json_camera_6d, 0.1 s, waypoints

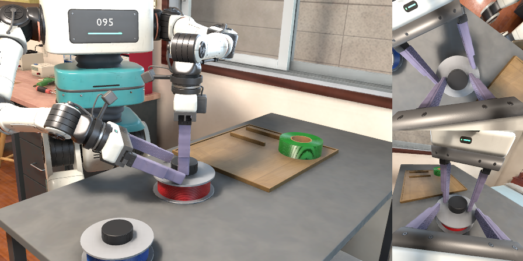R -54 82 932, 84 39 38, 26 32 -91, 109. L -28 73 939, -4 95 32, 0 -32 95, 72. Base. Camera 443, 4 -95 -32
{"right": {"position": [-0.054, 0.082, 0.932], "rotation": [0.475, -0.864, -0.167, 0.259, 0.319, -0.912], "gripper": 0.109}, "left": {"position": [-0.028, 0.073, 0.939], "rotation": [-0.999, -0.034, -0.016, -0.004, -0.320, 0.947], "gripper": 0.072}, "base": [0.000, 0.000, 0.000]}

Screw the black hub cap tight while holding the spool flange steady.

{"right": {"position": [-0.057, 0.100, 0.939], "rotation": [0.512, -0.845, -0.153, 0.261, 0.322, -0.910], "gripper": 0.109}, "left": {"position": [-0.026, 0.074, 0.939], "rotation": [-0.774, 0.173, -0.609, -0.632, -0.271, 0.726], "gripper": 0.072}, "base": [0.000, 0.000, 0.000]}
